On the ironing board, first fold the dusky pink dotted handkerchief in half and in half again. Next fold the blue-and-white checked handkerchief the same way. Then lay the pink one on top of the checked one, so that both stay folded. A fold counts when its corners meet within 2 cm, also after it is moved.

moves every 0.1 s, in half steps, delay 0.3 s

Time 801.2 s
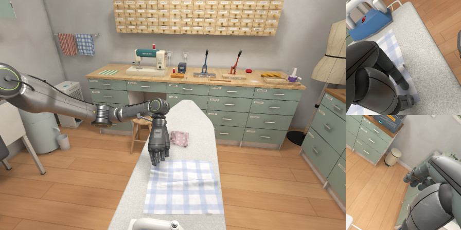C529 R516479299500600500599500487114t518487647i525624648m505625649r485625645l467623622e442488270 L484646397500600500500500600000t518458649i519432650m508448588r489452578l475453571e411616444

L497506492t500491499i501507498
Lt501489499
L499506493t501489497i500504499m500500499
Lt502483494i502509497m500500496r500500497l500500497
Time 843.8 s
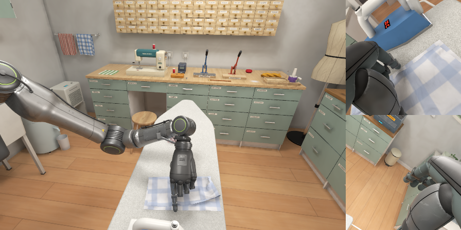C529 R516479299500600500599500487114t518487647i525624648m505625649r485625645l467623622e442488270 L507646358499600498506502600083t518513647i518376648m508448588r488452579l475453571e438622404

L498498490
L496498489
L496498489t500499500
L496498489
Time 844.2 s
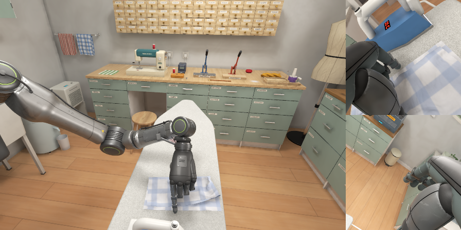C529 R516479299500600500599500487114t518487647i525624648m505625649r485625645l467623622e442488270 L507646357499600498506502600083t518513647i518376648m508448588r488452579l475453571e438622403

L498498490t500498500
Lt501498500
L498494495
L497482497t501499500
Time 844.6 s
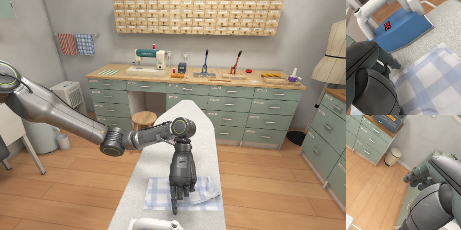C529 R516479299500600500599500487114t518487647i525624648m505625649r485625645l467623622e442488270 L507646355499600498506502600083t518513647i518376648m508448588r488452579l475453571e438623402

L496466498t500499501
L502452505501500498500t499501501
L507444514
L513446530503498499500t500501500
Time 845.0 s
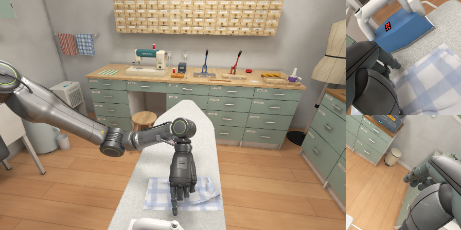C529 R516479299500600500599500487114t518487647i525624648m505625649r485625645l467623622e442488270 L507646355499600498506502600081t519511647i518376648m508448588r488452579l475453571e438623401

L520450544503496499500
L523460547503494499500
L520466544502494501500
L514476528502496501500
